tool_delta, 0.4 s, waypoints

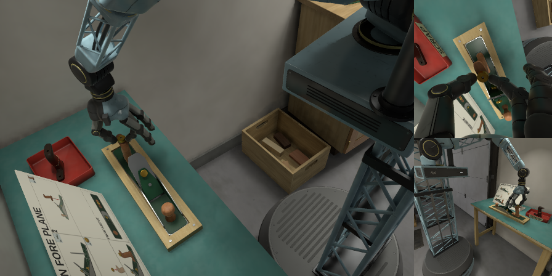R -332 774 709, -1 100 1, 99 1 12, 24, tips 0 -25 175, 30 94 176, 0 22 177, -30 94 176. Base. Camera 923, -6 75 66, 100 8 0

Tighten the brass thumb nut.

R500499500500500434499t500501499i500500500m500499500r500500500 B500500500
